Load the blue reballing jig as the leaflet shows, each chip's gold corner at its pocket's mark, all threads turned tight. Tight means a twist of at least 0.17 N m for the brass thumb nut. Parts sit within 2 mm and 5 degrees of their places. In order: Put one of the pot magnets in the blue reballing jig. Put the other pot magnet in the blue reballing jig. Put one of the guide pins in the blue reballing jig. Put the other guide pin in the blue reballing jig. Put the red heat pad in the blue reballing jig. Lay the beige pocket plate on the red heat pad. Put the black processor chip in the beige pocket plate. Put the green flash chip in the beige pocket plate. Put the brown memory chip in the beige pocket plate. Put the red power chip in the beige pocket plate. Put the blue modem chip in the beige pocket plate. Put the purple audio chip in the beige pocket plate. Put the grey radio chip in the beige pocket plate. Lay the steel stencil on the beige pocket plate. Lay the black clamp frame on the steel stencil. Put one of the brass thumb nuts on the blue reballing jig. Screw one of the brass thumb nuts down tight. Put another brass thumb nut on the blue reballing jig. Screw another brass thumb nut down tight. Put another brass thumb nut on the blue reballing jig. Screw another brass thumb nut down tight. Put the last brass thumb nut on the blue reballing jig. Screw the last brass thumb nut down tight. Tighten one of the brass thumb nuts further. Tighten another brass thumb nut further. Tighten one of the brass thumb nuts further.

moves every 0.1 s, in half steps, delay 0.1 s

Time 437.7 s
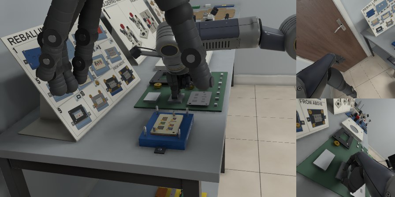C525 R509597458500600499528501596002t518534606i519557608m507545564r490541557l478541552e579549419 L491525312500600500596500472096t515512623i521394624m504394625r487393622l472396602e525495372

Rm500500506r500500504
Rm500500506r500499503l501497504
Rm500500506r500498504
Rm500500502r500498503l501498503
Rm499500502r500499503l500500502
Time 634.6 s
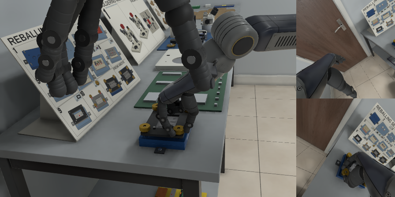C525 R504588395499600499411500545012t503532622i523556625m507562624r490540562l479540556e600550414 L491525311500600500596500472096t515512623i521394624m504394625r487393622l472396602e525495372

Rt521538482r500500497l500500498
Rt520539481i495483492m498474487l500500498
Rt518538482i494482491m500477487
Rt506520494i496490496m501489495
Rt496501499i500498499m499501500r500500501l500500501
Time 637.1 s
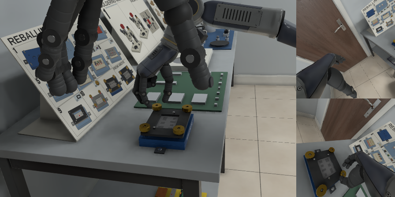C525 R493584427500600499406500465030t514524624i524569625m506570625r490540566l479539559e587550415 L491525312500600500596500472096t515512623i521394624m504394625r487393622l472396602e525495372

hold
hold
hold
R503514497
R503528497
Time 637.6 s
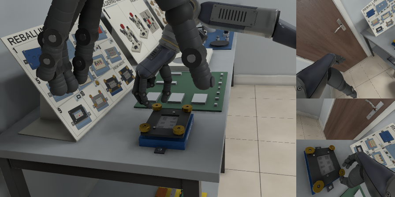C525 R493585428500600500407500463030t514524624i524569625m506570625r490540566l479539559e587550415 L491525312500600500596500472096t515512623i521394624m504394625r487393622l472396602e525495372

R503520497
hold
R501500499
hold
Rt501504500i500496500m500496500
Ri500495500m500495500
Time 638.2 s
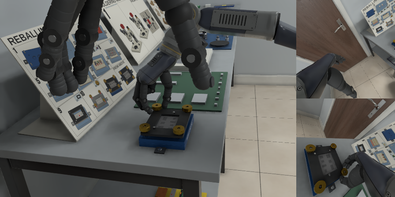C525 R493588428500600500407500463030t514524624i524569625m506570625r490540566l479539559e587550415 L491525312500600500596500472096t515512623i521394624m504394625r487393622l472396602e525495372

R503498500500502500500t500504500i500495500m500495500
Rt500499500i500500499m500495500
R501500499500502500500i500500499m500495500
R501500499500506500500m500495500
R501498499500512500500m500495500
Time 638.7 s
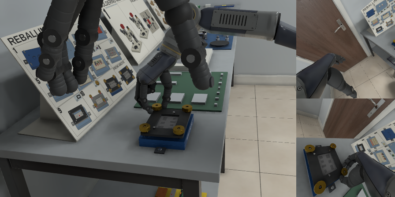C525 R493588428500600500406500466024t515525624i524567625m506561625r490540566l479539559e588550415 L491525312500600500596500472096t515512623i521394624m504394625r487393622l472396602e525495372

R503498500500532500500t500502500m500499500
R503498500500554500500t501506499i500498500m500498499r500500499l500500499
R504500498500572500500t501509498i500497499m500497497r500500497l500500497
R503498497500580500500t503510498i499497499m500496498l501500497
R500498494501584501500t505510498i499497499m500496498r500500497
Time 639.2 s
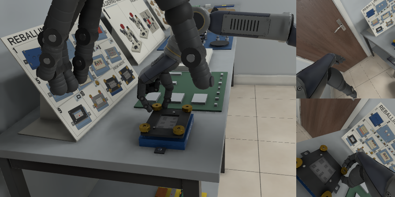C525 R493588429501600500402501517019t509528623i524565624m506560625r491540564l479539557e594551413 L492525313500600500596500472096t515512623i521394624m504394625r487393622l472396602e525495372

R500498492500586503500t507510498r500500497l501501497
R498498490500588503500t509510498i500497500m500496498
R495496490500592500500t510509498i500495499m500496499r500500497
R495496490501578501500t508506499r500500497l500500498
R494496492500542503500l500500498
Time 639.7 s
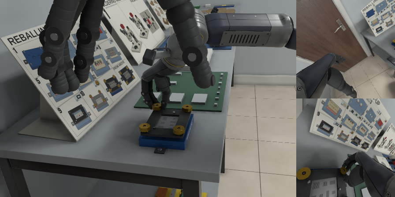C525 R494588429500600500443500582009t507535622i523563624m506557624r491540560l479540554e587550414 L492525313500600500596500472096t515512623i521394624m504394625r487393622l472396602e525495372

R494496492i500498500m500496499r499501497l500500498
Rl500501498
hold
Rr500501499
Rt504502500i500499500m500498499
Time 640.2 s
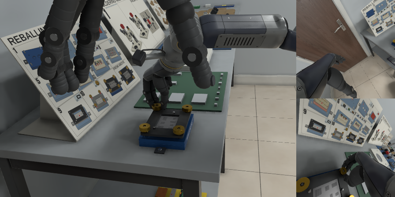C525 R494588429500600500448500585009t506535622i524562625m507556624r490541557l479541551e586550414 L492525313500600500596500472096t515512623i521394624m504394625r487393622l472396602e525495372

Rt500499500i500501500m500501500r500500501l500499501
Rt500498500i500502500m500502500
Rt501497500i500504500m500503500
Rt502496500i500505500m500503499
Rt506494501m500509500r500500502l501500502
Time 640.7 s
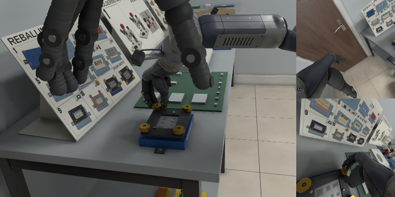C525 R493588428500600500448500585018t504531622i524566625m507561625r490541558l478540552e585550414 L491525312500600500596500472096t515512623i521394624m504394625r487393622l472396602e525495372

Rt510493502m500510500r500499504l500500502
Rt511493503i500501501m500509501l500499505
R503500500501472499500t506497502m500503501r500498503l500499503
R503500500500434500500m500499501r500500502
R503500500500414500500m500498500r500500502l501500502
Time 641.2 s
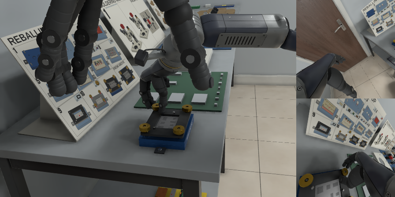C525 R493588427500600500429500571030t516524624i524569626m507570626r490539563l478539557e590550414 L491525312500600500596500472096t515512623i521394624m504394625r487393622l472396602e525495372

R504502501500412500500t499500500i500501500r500500502
R501502501500412500500r500500502
R501500501500414500500t498500500l500500502
R501500501500414503500r500501501
R501500501499410501500t498499500r500501501
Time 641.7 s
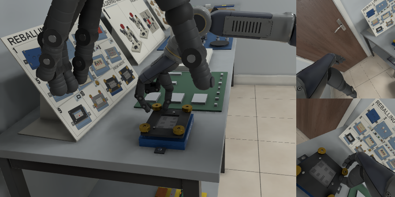C525 R493588427501600500400501497029t516525624i524569626m507569625r490539565l479539559e593551413 L491525312500600500596500472096t515512623i521394624m504394625r487393622l472396602e525495372

R501500501499424501500
R501500501500460503500
hold
hold
R501498499t501500500
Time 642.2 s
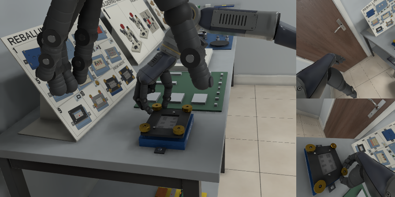C525 R493588428500600501407500463030t514524624i524569626m507569625r490540566l479539560e588550415 L491525312500600500596500472096t515512623i521394624m504394625r487393622l472396602e525495372

Rt501505500i500494500m500495500
hold
Ri500494500m500495500
R501500499499502499500t500499500i500500499m500495500
Ri500500499m500495500
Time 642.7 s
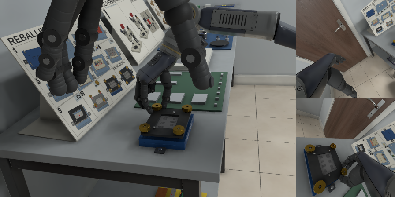C525 R493588428500600500407500464024t515526625i524567626m507563625r490540566l479539560e587550415 L491525312500600500596500472096t515512623i521394624m504394625r487393622l472396602e525495372

R504500498500504500500m500495500
R503498500501512501500m500495500
R503498500500524500500t501512497i499494498m499495497r500500499l500500499
R503498500500542500500t502522493i498489497m499490495r500500497l501500497
R503500500500566500500t504532489i498486496m499485492
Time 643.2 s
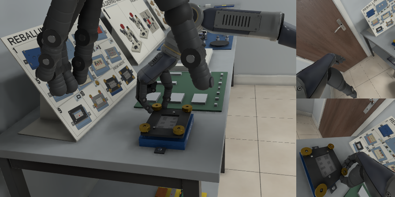C525 R493588428500600500402500483019t513528624i523563624m506560625r490540565l479539559e591551414 L491525312500600500596500472096t515512623i521394624m504394625r487393622l472396602e525495372

R503498500500580500500t506534486i498486496m499483492r500500497
R503498497500586500500t510535484i498484494m499483491r500500497l501500497
R503498494501586501500t513535482i497481492m498480488
R503498494501558501500t513531484i498484493m499482489r500500497
R498494490500522503500t513529485i497479492m499490495r500500497l500500498
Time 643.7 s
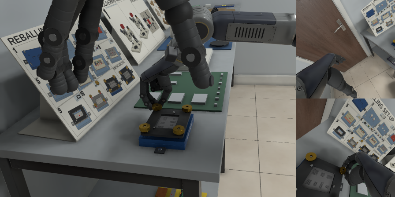C525 R494588430500600500414500551000t507542619i523562624m506549620r490540560l480539555e594551413 L491525313500600500596500472096t515512623i521394624m504394625r487393622l472396602e525495372

R497496489500504500500l500500498
Rm502487494r500501498
Rt512527486i495481493m501484492
Rt511520491i496487495m501487493r499501500
Rt509500501i498499499m501501498r500499502l500500502
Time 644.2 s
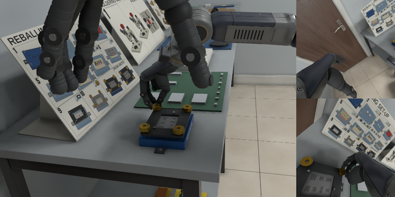C525 R493588430499600500415499553000t507546619i522558624m505554624r491540558l479539553e594551413 L491525313500600500596500472096t515512623i521394624m504394625r487393622l472396602e525495372

R501498484t507482505i501509501m501513501r500500506l500500504
Rt507478505i501511501m501515501r500500505l500500504
Rt509475505i501511501r500500504l500500503
Rt511483502i500505501l500500502
Rt508489500i500501500r500500502l500500502
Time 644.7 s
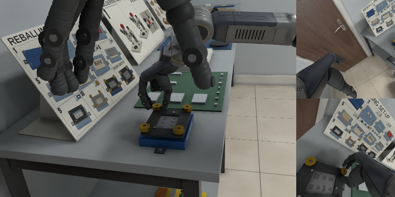C525 R493588428500600500415500552030t514524625i524570625m506569625r491540564l479539557e594551413 L492525312500600500596500472096t515512623i521394624m504394625r487393622l472396602e525495372

R501500501500498500500i500499500
R503500500500472500500t502498500r499500502
R501500499500436500500t500501500l500500501
R501500499500418500500t498503500r500500501
R501500499500416500500t497504500
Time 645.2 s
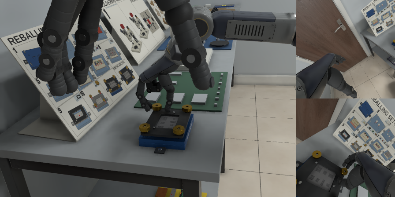C525 R493588428500600500403500523037t520517624i524569626m506570625r490540566l478539559e595551413 L491525312500600500596500472096t515512623i521394624m504394625r487393622l472396602e525495372

R500500497500414500500t496505500
R499500499499430501500t496505500
R500500500499464501500t496504500
Rt497503500
R503500500499498501500t497503500
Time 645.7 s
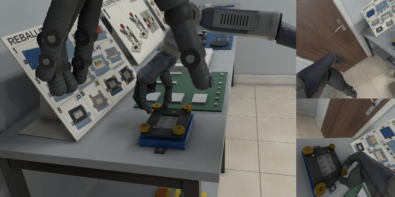C525 R493588428500600500405500468031t515524624i524569626m506570625r490540566l478539560e588550415 L491525312500600500596500472096t515512623i521394624m504394625r487393622l472396602e525495372

Rt499501500
hold
Rt501505500i500495500m500495500
hold
R501498499501502499500i500494500m500495500
Rt501499500i500499500m500495500
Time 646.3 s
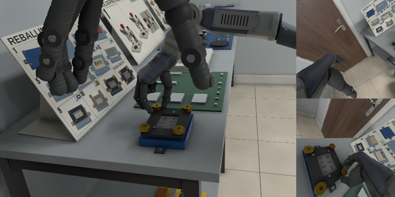C525 R493588428500600500405500468024t515527625i524567626m506565625r490540566l478539560e588550415 L491525312500600500596500472096t515512623i521394624m504394625r487393622l472396602e525495372

R501500499500502500500m500495500
R501500499500504500500m500495500
R501498499500512500500m500495500
R501498499501524501500t500507499i499495499m500498499
R503500500501542501500t502519495i499490497m500493496r500500498l501501498
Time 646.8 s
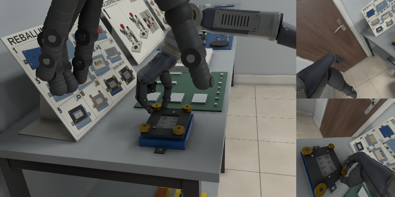C525 R493588428500600500403500475023t514525625i524566626m506560626r490540566l478539560e590550414 L491525312500600500596500472096t515512623i521394624m504394625r487393622l472396602e525495372

R503500500500566500500t504529490i498486495m499488493r500500497
R503498500500582500500t506533486i498485494m499484491l501500497
R503498497500586500500t510534485i497483494m499484492r500500497l501500497
R504498498500586500500t515536482i496480492m499481490r500500497
R504496498500560503500t517534483i496480491r500500497l500500498
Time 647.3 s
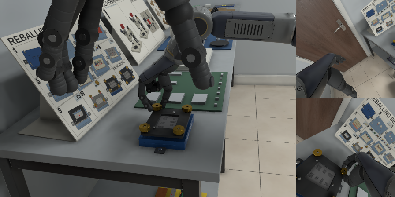C525 R493589429501600500409501541005t506538621i524561625m506554622r490540562l479539556e594551413 L491525312500600500596500472096t515512623i521394624m504394625r487393622l472396602e525495372

Rt513532483i496478491m499488494r500500497l500500498
Rt513530484i496477491l500500498
R497496486m498488494r500501497l500501498
Ri497478491m498486492r500500498l500500498
Rt511522489i500483493m499490494r499500500l501500500
